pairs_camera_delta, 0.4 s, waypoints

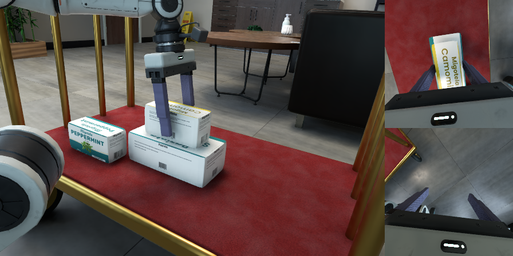R 104 44 -74, -6 92 38, 18 39 -90, 128. L -32 -8 645, 9 95 30, -52 30 -80, 86. Camera 574, 6 -92 -38

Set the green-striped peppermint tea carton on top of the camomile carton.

L: position x=-18 y=-55 z=-14 rotation rx=+0.7 ry=+0.0 rz=+1.2
